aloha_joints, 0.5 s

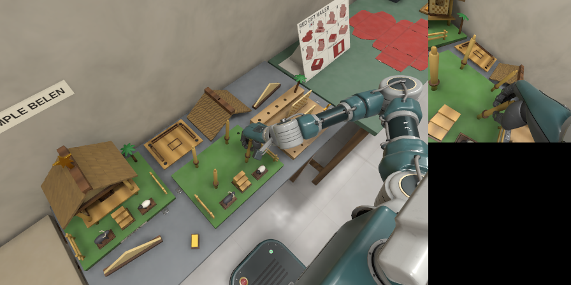R joints 73 67 -92 132 36 -70 77, 456 -175 141, 1 0 -100, 100 0 1, 5, tips 15 36 124, 24 56 125, 6 56 125, -10 40 57, -21 38 54. Torso joints 738. Base. Camera 213 198 897, 39 -33 -86, -67 -74 -2
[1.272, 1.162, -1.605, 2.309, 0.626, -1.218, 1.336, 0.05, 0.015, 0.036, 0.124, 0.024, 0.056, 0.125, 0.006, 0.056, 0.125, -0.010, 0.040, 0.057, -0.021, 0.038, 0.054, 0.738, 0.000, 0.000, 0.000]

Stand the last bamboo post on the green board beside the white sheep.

[1.244, 1.154, -1.615, 2.295, 0.589, -1.203, 1.351, 0.00, 0.016, 0.046, 0.121, 0.023, 0.051, 0.123, 0.006, 0.051, 0.123, -0.010, 0.041, 0.057, -0.020, 0.039, 0.053, 0.738, 0.000, 0.000, 0.000]
